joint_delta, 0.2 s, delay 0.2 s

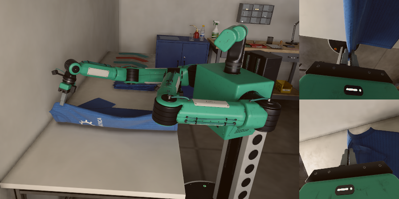R joints 78 40 -57 61 66 -88 42, 806 -410 147, 33 4 -94, -42 -89 -18, 4. L joints 94 -10 -84 113 102 -91 99, 252 -154 143, -11 3 -99, -43 -90 2, 7. Torso joints 540. Base. Camera 844 886 731, -36 -84 -40, -93 37 5

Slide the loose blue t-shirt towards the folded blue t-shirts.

R473547554551541545514497 L503503538492521503494500 B500500500
